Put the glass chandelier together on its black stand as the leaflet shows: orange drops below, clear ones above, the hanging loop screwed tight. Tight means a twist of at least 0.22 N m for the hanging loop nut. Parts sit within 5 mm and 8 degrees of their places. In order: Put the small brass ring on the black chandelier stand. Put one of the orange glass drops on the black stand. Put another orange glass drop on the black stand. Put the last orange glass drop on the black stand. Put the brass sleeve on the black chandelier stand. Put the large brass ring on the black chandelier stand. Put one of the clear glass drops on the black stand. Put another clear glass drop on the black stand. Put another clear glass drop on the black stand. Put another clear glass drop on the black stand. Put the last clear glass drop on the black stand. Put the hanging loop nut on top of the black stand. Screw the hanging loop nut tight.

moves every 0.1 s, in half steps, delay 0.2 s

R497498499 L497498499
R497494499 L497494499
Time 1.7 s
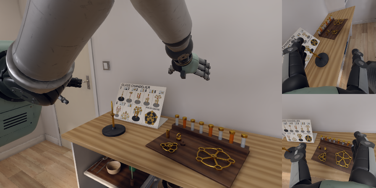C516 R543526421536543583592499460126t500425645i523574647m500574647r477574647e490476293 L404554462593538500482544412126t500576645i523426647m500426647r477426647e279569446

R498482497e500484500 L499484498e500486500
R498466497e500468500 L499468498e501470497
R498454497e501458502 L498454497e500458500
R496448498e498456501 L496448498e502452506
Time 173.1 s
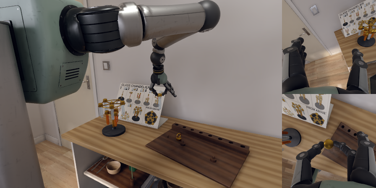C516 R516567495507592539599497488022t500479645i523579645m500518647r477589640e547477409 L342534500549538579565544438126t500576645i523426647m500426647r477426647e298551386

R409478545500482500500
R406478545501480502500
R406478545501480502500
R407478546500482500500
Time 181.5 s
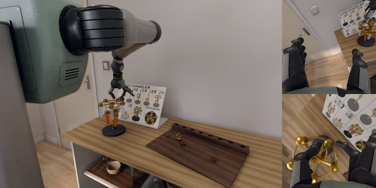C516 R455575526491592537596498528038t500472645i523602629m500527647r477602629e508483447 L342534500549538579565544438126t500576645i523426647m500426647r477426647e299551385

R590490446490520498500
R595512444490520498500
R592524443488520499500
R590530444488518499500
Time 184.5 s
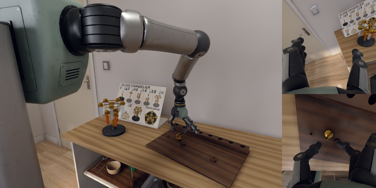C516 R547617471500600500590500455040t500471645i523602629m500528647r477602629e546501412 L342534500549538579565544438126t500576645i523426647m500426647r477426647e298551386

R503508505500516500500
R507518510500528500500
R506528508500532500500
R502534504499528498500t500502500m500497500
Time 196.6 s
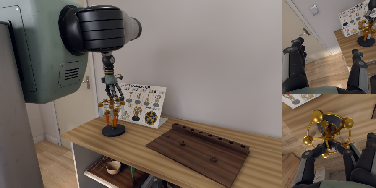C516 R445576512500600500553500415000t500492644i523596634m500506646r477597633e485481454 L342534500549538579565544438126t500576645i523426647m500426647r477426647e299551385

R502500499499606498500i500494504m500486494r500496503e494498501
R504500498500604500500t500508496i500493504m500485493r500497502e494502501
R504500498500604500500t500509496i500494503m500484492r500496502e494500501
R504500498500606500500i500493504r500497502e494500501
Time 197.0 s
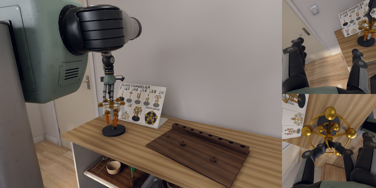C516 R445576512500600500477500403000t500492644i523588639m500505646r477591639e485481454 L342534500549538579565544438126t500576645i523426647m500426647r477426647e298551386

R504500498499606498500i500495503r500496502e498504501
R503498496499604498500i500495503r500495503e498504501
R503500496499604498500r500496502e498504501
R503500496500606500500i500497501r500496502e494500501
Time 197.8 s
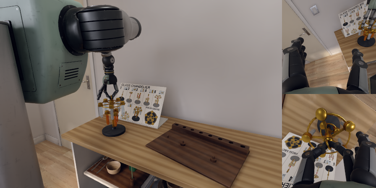C516 R445576512499600500403499523000t500492644i523577645m500505646r477582643e485481454 L342534500549538579565544438126t500576645i523426647m500426647r477426647e298551386

R503500496499604498500r500497501e498504501
R502500495499604498500e498506501
R502500495500604500500e494500501
R502500495500606500500e494502501
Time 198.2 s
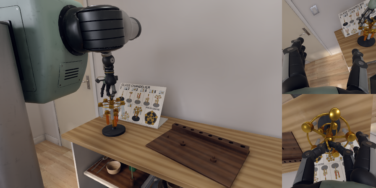C516 R445576512500600500446500584000t500493644i523577645m500505646r477578645e485481454 L342534500549538579565544438126t500576645i523426647m500426647r477426647e298551386

R502500495500604500500
R502500495500604500500
R502500495500598500500
R500500496499562498500
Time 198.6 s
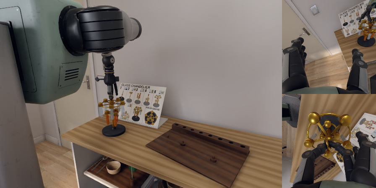C516 R445576512500600500522500598000t500493644i523577645m500505646r477577645e486484454 L342534500549538579565544438126t500576645i523426647m500426647r477426647e298551386

hold
R500500496500502500500
hold
Rt500508496m500485492
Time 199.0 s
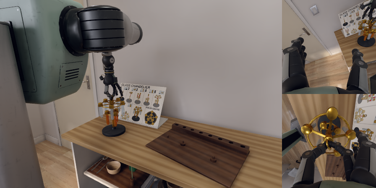C516 R445576512500600500556500583000t500493644i523577645m500505646r477577645e486486454 L342534500549538579565544438126t500576645i523426647m500426647r477426647e298551386

Rt500504498i500507497m500490495r500507497
Rt500497500i500517491m500501499r500517491
Rt500492501i500519489m500509501r500519489
Rt500492501i500516490m500509501r500515490
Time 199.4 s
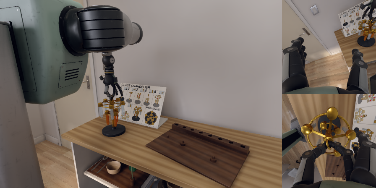C516 R445576512500600500556500583000t500492644i523584642m500506646r477584642e486486454 L342534500549538579565544438126t500576645i523426647m500426647r477426647e298551386

Rt500493501i500511492m500509501r500510492
Rr500507494
Rm500502500
R501496497500494500500i500502498r500502498
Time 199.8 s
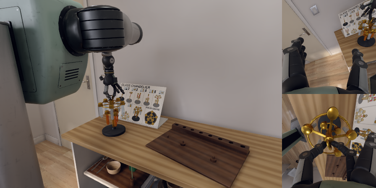C516 R445577512500600500556500583014t500484645i523601631m500515647r477601631e486486454 L342534500549538579565544438126t500576645i523426647m500426647r477426647e298551386

R501496497501456502500t500496500m500503500e491482500
R501498497501416502500t500492500m500507500
R503498496501396502500t500492500m500508500
R503500496500394500500
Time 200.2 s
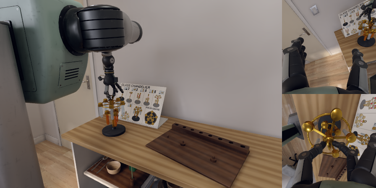C516 R445576512500600500517500599023t500479645i523602629m500520647r477602629e485483454 L342534500549538579565544438126t500576645i523426647m500426647r477426647e299551385

R504496498500394500500
R501498497501394502500e486470498
R501498497501394502500
R502498495501394502500
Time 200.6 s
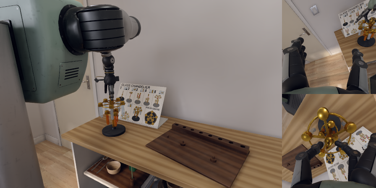C516 R445576512500600500449500586031t500475645i523602629m500524647r477602629e483478454 L342534500549538579565544438126t500576645i523426647m500426647r477426647e299551385

R503498496501394502500
R503498496501394502500
R501498497500394500500e486488498
R501498497500394500500e491498500
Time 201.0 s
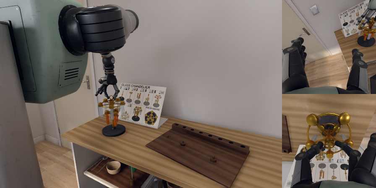C516 R445576512499600500403499524032t500475645i523603629m500524647r477602629e481472453 L342534500549538579565544438126t500576645i523426647m500426647r477426647e299551385

R501498497501394502500e496504502
R501498497501394502500e496504502
R503498496501394502500e496504502
R501498497501394502500e496500500
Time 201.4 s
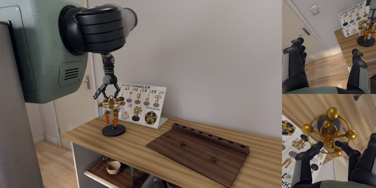C516 R445576512500600500415500447032t500475645i523603629m500524647r477602629e481472453 L342534500549538579565544438126t500576645i523426647m500426647r477426647e298551386

R501498497501392502500e494500501
R501498497502392499500e494502501
R503498496502396499500e498504501
R503500496501394502500e496504502
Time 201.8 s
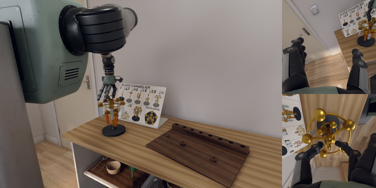C516 R445576512500600500479500402032t500475645i523603629m500524647r477602629e480471453 L342534500549538579565544438126t500576645i523426647m500426647r477426647e299551385

R504498498501392502500e498502501
R501498497501394502500e494500501
R500498496500394500500e494502501
R501498497500394500500e496508502
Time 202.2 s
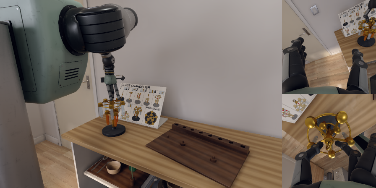C516 R445576512499600500555500417032t500475645i523603629m500524647r477602629e481471453 L342534500549538579565544438126t500576645i523426647m500426647r477426647e298551386

R501498497501394502500e498504501
R503498496501394502500e498502501
R503498496501392502500e496498500
R503498496501392502500e494500501
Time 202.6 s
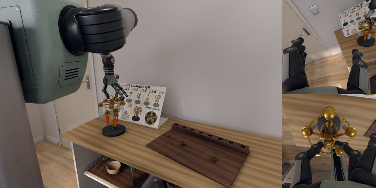C516 R445576512500600500598500481032t500475645i523603629m500524647r477602629e481471453 L342534500549538579565544438126t500576645i523426647m500426647r477426647e298551386

R501498497500394500500
R501498497501396502500t500503500m500498500
R501498497501396502500t500506500m500494500
R501498497503402501500
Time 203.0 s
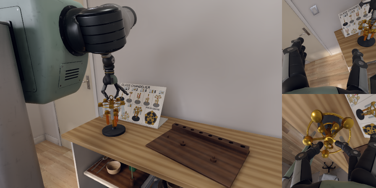C516 R445576512500600500582501558031t500475645i523603629m500524647r477602629e478468453 L342534500549538579565544438126t500576645i523426647m500426647r477426647e298551386

R503498496502438499500t500506500m500494500
R502498495500478500500t500502499m500498499
Rt500505498i500498502m500493497r500498502
Rt500502500i500501500m500498500r500501500
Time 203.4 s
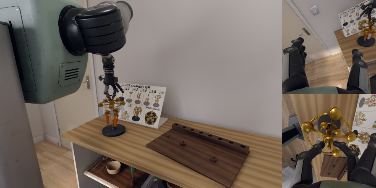C516 R445576512500600500546500589019t500481645i523603629m500518647r477602629e476465452 L342534500549538579565544438126t500576645i523426647m500426647r477426647e298551386

Rt500502500i500500501m500498500r500500501
R501498497500500500500t500499501i500500499m500502502r500500499
Rt500503501m500498501
Rt500504500i500501499m500496500r500501499
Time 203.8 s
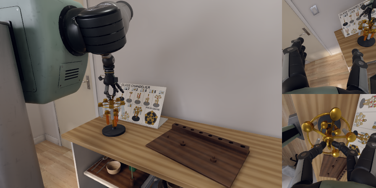C516 R445576512500600500546500589015t500483645i523601630m500516647r477601630e476465452 L342534500549538579565544438126t500576645i523426647m500426647r477426647e298551386

Rt500505500m500494500
Rt500506500m500494500
Rt500505500m500495500
Rt500505500m500494500
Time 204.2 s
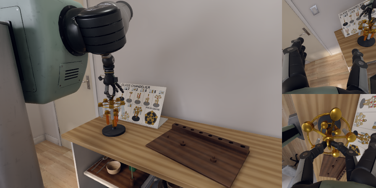C516 R445576512500600500546500589005t500488645i523603629m500510647r477603629e475465452 L342534500549538579565544438126t500576645i523426647m500426647r477426647e298551386

R503498496500508500500m500497500
R503498496500544500500t500504498i500498502m500493497r500499502
R501500497500584500500t500504498i500496504m500492496r500496504
R501500497500602500500t500506498i500494505m500490496r500494505
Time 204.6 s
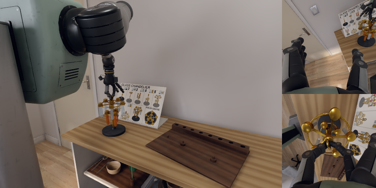C516 R445576512500600500558500581000t500492645i523602629m500507647r477603629e477466452 L342534500549538579565544438126t500576645i523426647m500426647r477426647e298551386

R501500497500606500500t500506498i500494505m500491496
R501500497499606498500m500490496r500496503
R501500497499606498500t500507497i500494504m500489495r500494504
R501500497500606500500t500508496i500494504m500488494r500493505
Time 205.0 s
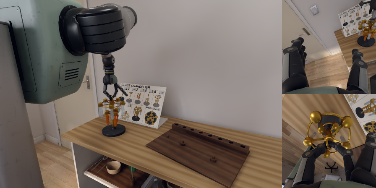C516 R445576512500600500599500517000t500492645i523596635m500506646r477597634e481472453 L342534500549538579565544438126t500576645i523426647m500426647r477426647e298551386

R501500497500604500500t500509496i500493504m500486494r500493504
R503500496500606500500t500509496i500493504m500485493r500493504
R501500497499606498500t500510495i500493504m500484492r500493504
R501500497499606498500i500493504r500494504e497524504
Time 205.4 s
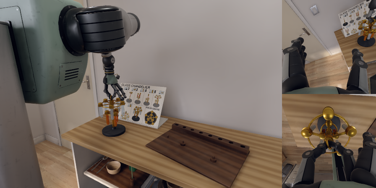C516 R445576512499600500575501433000t500493645i523587640m500505646r477587640e484478454 L342534500549538579565544438126t500576645i523426647m500426647r477426647e298551386

R501498497499608498500i500494503r500494503e501514502
R504498498500608500500i500494503r500494503e498504501
R504500498500608500500r500495502e494500501
R504498498499606498500i500497502e494500501
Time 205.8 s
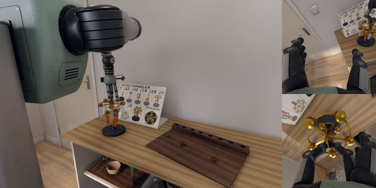C516 R445576512499600500504500400000t500493644i523580644m500506646r477580644e485481454 L342534500549538579565544438126t500576645i523426647m500426647r477426647e299551385

R504498498499606498500e494500501
R504498498501608497500e494500501
R503498496501606497500e498504501
R503498496500606500500i500499500e498506501
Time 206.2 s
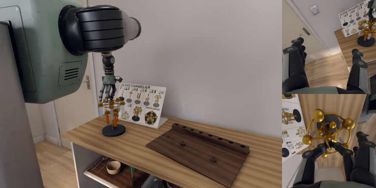C516 R445576512500600500439500421000t500493644i523578645m500506646r477578645e484481454 L342534500549538579565544438126t500576645i523426647m500426647r477426647e298551386

R504498498500606500500e494500501
R504498498500608500500e494502501
R503498496499606498500e494500501
R504498496499606498500e494498501
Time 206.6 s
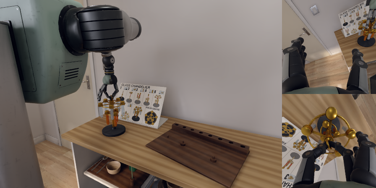C516 R445576512500600500401500489000t500493644i523577645m500506646r477578645e485481454 L342534500549538579565544438126t500576645i523426647m500426647r477426647e298551386

R503498496501606497500e498504501
R504498496502606499500e500500500
R504498496500608500500e494500501
R503498496500606500500e492506502
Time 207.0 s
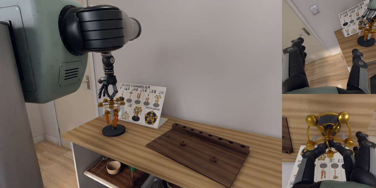C516 R445576512500600500429500571000t500493644i523577645m500506646r477578645e485481454 L342534500549538579565544438126t500576645i523426647m500426647r477426647e298551386

R503498496499606498500e494500501
R503498496500606500500
R503498496500608500500
R503498496500606500500e501522502
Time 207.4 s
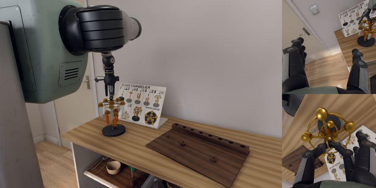C516 R445576512500600500491500600000t500493644i523577645m500506646r477578645e485482454 L342534500549538579565544438126t500576645i523426647m500426647r477426647e298551386

R503498496499600498500
R503498496499562498500
R502498495500522500500
hold
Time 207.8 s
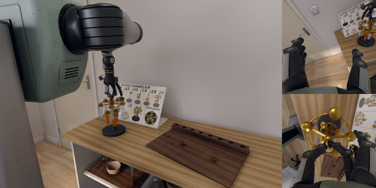C516 R445576512500600500555500584000t500493644i523577645m500506646r477578645e486486454 L342534500549538579565544438126t500576645i523426647m500426647r477426647e299551385

hold
Rt500507497i500507497m500488494r500506497
Rt500501500i500516491m500497499r500513493
Rt500497500i500517491m500503500r500514492
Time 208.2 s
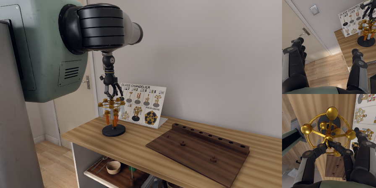C516 R445576512500600500556500583000t500493644i523579645m500506646r477579644e486486454 L342534500549538579565544438126t500576645i523426647m500426647r477426647e299551385

Rt500494500i500515490m500506500r500513492
R501500497t500491500i500511492m500508500r500511493
Rt500493500i500507494m500508500r500509493
Ri500505496m500505500r500506495
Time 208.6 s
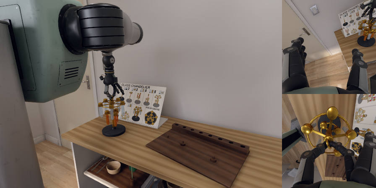C516 R445576512500600500556500583005t500488645i523598633m500511646r477596635e486486454 L342534500549538579565544438126t500576645i523426647m500426647r477426647e299551385

Rm500502500r500504497
R501498497500492500500t500498500i500503497m500501500
R503498496500456500500t500495500i500502498m500505500
R503498496501416502500t500491500m500508500
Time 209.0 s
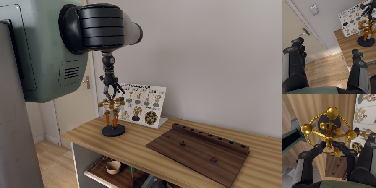C516 R445576512500600500550500586015t500483645i523601630m500515646r477603629e486486454 L342534500549538579565544438126t500576645i523426647m500426647r477426647e299551385

R501498497501398502500m500508500e493472499
R503496496501394502500i500503497
R503496496500394500500
R501498497501394502500
